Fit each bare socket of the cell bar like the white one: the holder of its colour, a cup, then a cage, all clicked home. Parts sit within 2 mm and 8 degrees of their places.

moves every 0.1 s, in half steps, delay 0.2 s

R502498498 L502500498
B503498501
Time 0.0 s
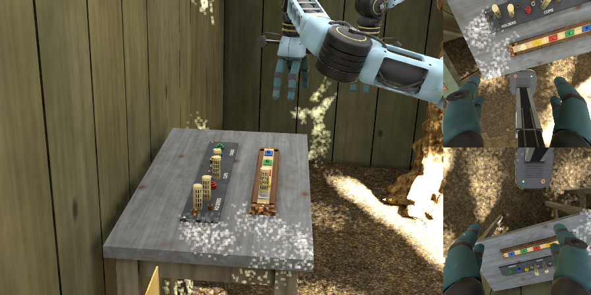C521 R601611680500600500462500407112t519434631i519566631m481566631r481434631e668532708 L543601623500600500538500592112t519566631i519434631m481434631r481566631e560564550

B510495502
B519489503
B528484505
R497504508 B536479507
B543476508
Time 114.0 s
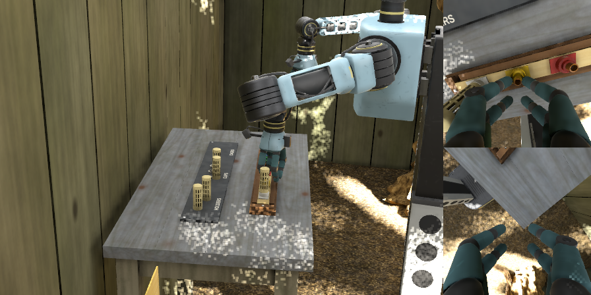C521 R570642768500600500433500574034t518475631i519525631m481525631r481474631e646582777 L535672653499600499538501592014t519515630i519485631m481485631r481515631e522596581

L502486498
L502492498
L502496498
hold
hold
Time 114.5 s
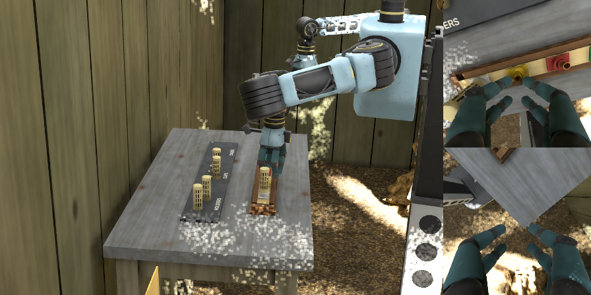C521 R570642768500600500433500574034t518475631i519525631m481525631r481474631e646582777 L535668653500600500538500593015t519516630i519485631m481484631r481515631e522595580

L502500498t500497500i500504500m500505500r500495500
L504500498
hold
Lt500497500i500504500m500505500r500495500
L502502498t500497500i500504500m500505500r500495500
Lt500497500i500504500r500495500
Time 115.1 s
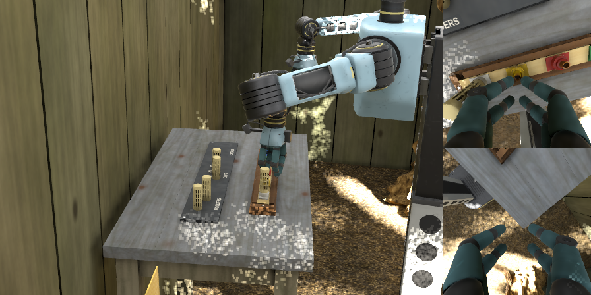C521 R570642768500600500433500574034t518475631i519525631m481525631r481474631e646582777 L536668653500600500538500593008t519513630i519489631m481489631r481510631e522595580

L502508498t500497500i500504500m500505500r500495500
L502512498t500497501i500504500
L500514498t500497501i500504501
L500516498t500496500i500503500
L502520498t500498499i500502499m500505498r500495498
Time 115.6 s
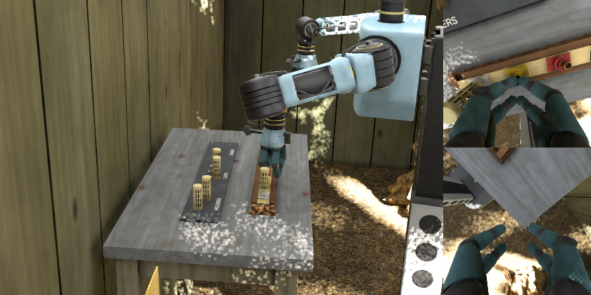C521 R570642768500600500433500574034t518475631i519525631m481525631r481474631e646582777 L536670653499600500538500593000t519509631i519493631m481493632r481507632e522595580

L502524498t500493496i500510495m500513494r500487494
Lt500489495i500517492m500520490r500481490
Lt500488494i500519491m500522488r500479488
Lr500479488
hold
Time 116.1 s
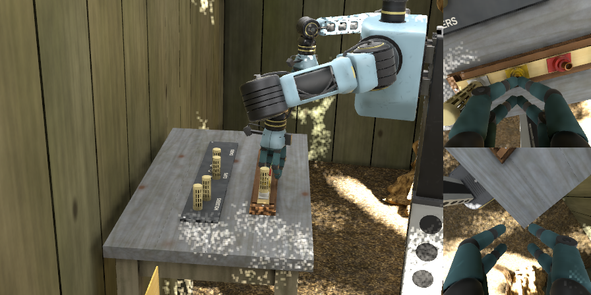C521 R571641768500600500433500574034t518475631i519525631m481525631r481474631e646582777 L536670653498600501538500593000t519506630i519495629m481495631r481505632e522596580

hold
L500504498t500491496i500515493m500517490r500482490
L500484498497498494500t500499499i500504498m500505495r500494495
L494458497498490496500t500509501i500491501m500491499r500508499
L488434497500478498500t500513502i500486502m500487500r500514500
L478430496500466498500m500488501
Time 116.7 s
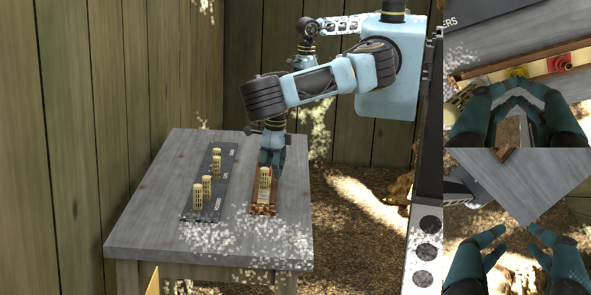C521 R570642768500600500433500574034t518475631i519525631m481525631r481474631e646582777 L536670653499600501538500593000t519507630i519495629m481494631r481505631e522596580

L465440495500458498500t500506501i500491501
L453458494500454500500
L445472495500452500500e499480494
L443486495500452500500
L443492495500452500500
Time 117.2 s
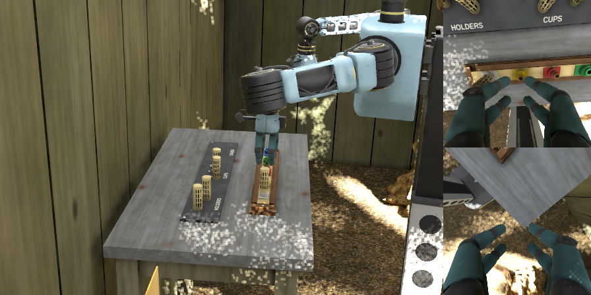C521 R571641768500600500433500574034t518475631i519525631m481525631r481474631e646582777 L529657653500600500512500599022t519519631i519481631m481482631r481519631e522590577

L445496495500452500500
L447498495500452500500
L449500494500452500500
L449500494500452502500
L449500494500452502500
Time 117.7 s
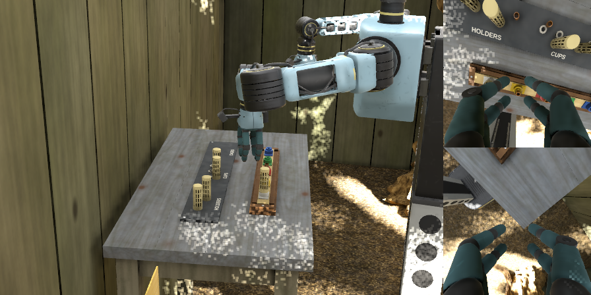C521 R570641768500600500433500574034t518475631i519525631m481525631r481474631e647583777 L517656653500600500478500598022t519519631i519481631m481481631r481519631e522589577

L447500495500452502500
L447500495500452500500
L447500495500452500500
L447500495500452500500
L445502495500452502500
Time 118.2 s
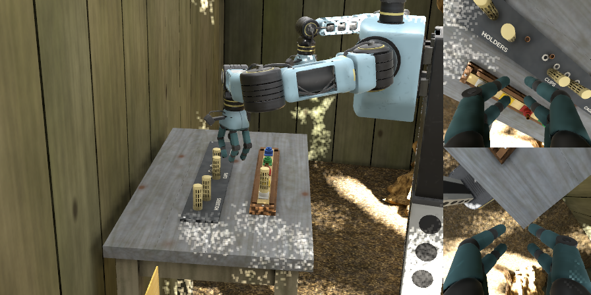C521 R570641768500600500433500574034t518475631i519525631m481525631r481474631e646583777 L507656652500600500449500586022t519519631i519481631m481481631r481519631e522590578

L445506493500452502500
L445514493500452502500
L447526495500452500500
L451540494500452500500
L463558495500458502500
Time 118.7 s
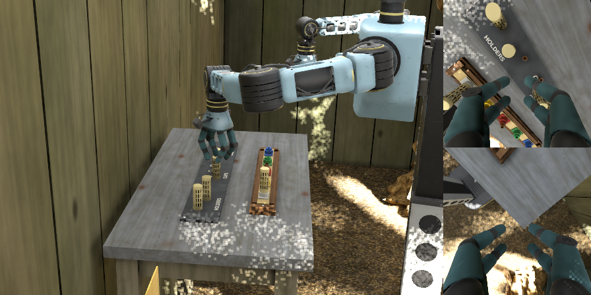C521 R570641768500600500433500574034t518475631i519525631m481525631r481474631e647583777 L494658651500600500421500561022t519519631i519481631m481481631r481519631e521591581

L476572496500466502500
L488574497500478502500
L496564496
L500540498
L502520498
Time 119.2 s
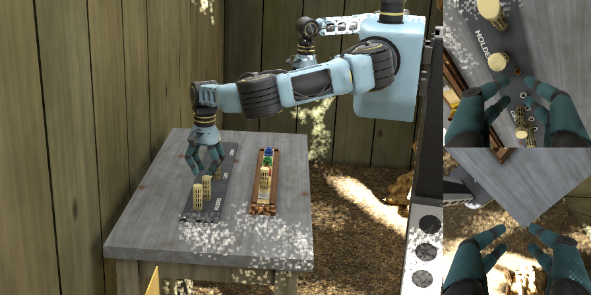C521 R570642768500600500433500574034t518475631i519525631m481525631r481474631e647583777 L488669651501600500408501540022t519519631i519481631m481481631r481519631e521596584

hold
hold
L502500498
hold
hold
L502506498
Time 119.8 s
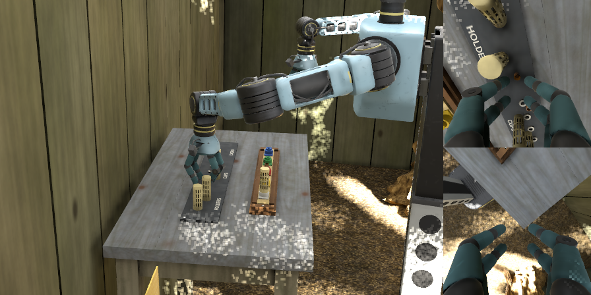C521 R570642768500600500433500574034t518475631i519525631m481525631r481474631e647583777 L488674651500600500408500538022t519519631i519481631m481481631r481519631e521598585

L504514500
L504522500
L504524500
L502522498
L502518498
hold
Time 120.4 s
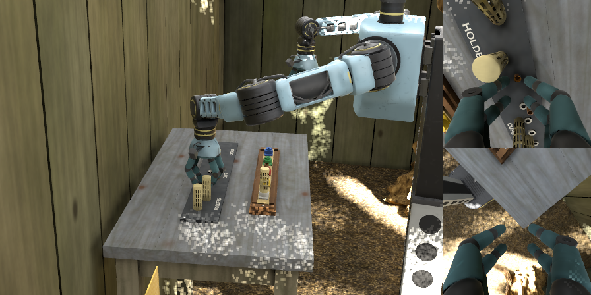C521 R570642768500600500433500574034t518475631i519525631m481525631r481474631e647583777 L488677651500600500408500538022t519519631i519481631m481481631r481519631e522600586

hold
hold
hold
Lt500494500i500505500m500505500r500494500
hold
Lt500494500m500505500
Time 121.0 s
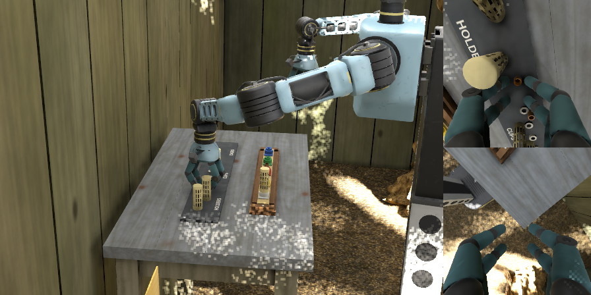C521 R570642768500600500433500574034t518475631i519525631m481525631r481474631e647583777 L488680651500600500408500538022t519519631i519481631m481481631r481519631e522601586

Lt500494500i500505500m500505500r500494500
Lt500494500i500505500m500505500r500494500
Lt500494500i500505500m500505500
Lt500500499i500500499m500505500r500494500
Li500500499m500505500r500494500
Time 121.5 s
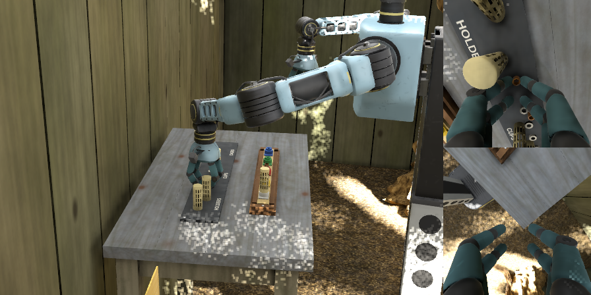C521 R570642768500600500433500574034t518475631i519525631m481525631r481474631e647583777 L488680651500600500408500538009t519511632i519486632m481489631r481511631e522601586

Lt500498499i500503499r500497500
Lt500493498i500508497m500505497r500496497
Lt500491498i500511497m500507496r500493496
hold
Li500511496
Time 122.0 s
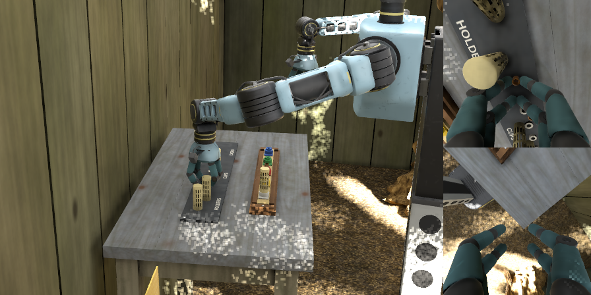C521 R570642768500600500433500574034t518475631i519525631m481525631r481474631e647583777 L488680651500600500408500538008t519510631i519486631m481493632r481506632e522601586

hold
hold
L502484498
L504466502502502500500
L517444515502506500500
L535430531500512500500e492464503
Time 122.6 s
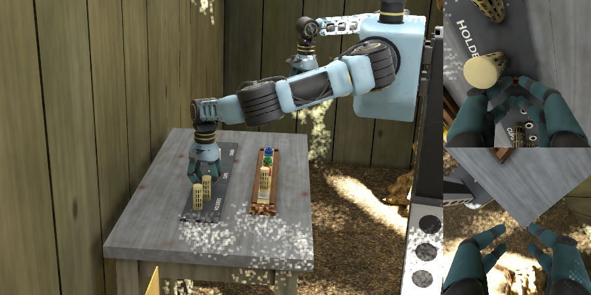C521 R570642768500600500433500574034t518475631i519525631m481525631r481474631e647583777 L488679651500600500408500538007t519509632i519486632m481494630r481506631e522600586

L557428551500518500500e489466517
L574434568500522500500
L585448579500524500500
L592460584500526498500
L594470586500528498500
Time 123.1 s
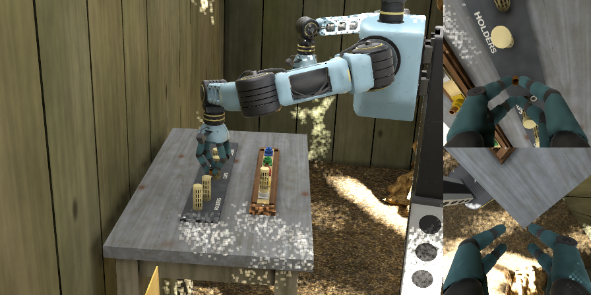C521 R570641768500600500433500574034t518475631i519525631m481525631r481474631e647582777 L496667658500600500411499546007t519509632i519486632m481494630r481506631e520595587

L596478588500530498500
L596486590500530500500
L598492590500530500500
L598502590500528500500
L596510588500526500500
